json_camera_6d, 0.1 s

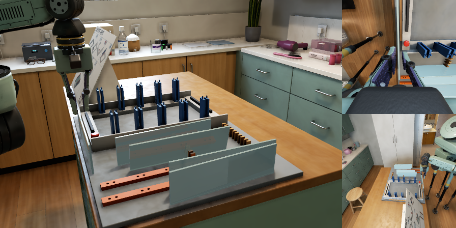R -234 -24 797, 3 93 37, 94 -15 31, 15. Base. Camera 405, -3 -93 -37
{"arm": {"position": [-0.234, -0.024, 0.797], "rotation": [-0.344, -0.338, 0.876, 0.939, -0.150, 0.310], "gripper": 0.015}, "base": [0.000, 0.000, 0.000]}

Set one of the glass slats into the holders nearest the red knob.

{"arm": {"position": [-0.235, -0.006, 0.804], "rotation": [-0.367, -0.336, 0.867, 0.930, -0.160, 0.332], "gripper": 0.015}, "base": [0.000, 0.000, 0.000]}
